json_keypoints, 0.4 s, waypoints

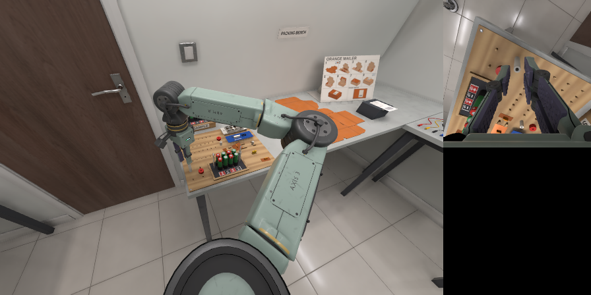R 609 171 91, 0 0 -100, 61 79 0, 20. Base. Head 4 44. Camera 238 6 517, 72 5 -70, 7 -100 0
{"arm": {"points": [608.4, 171.4, 210.6, 596.1, 155.1, 90.6, 621.0, 187.1, 90.5]}, "base": [0.0, 0.0, 0.000], "head": [0.075, 0.770]}

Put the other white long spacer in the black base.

{"arm": {"points": [607.8, 171.7, 179.6, 595.5, 155.4, 59.6, 620.4, 187.3, 59.5]}, "head": [0.072, 0.770]}
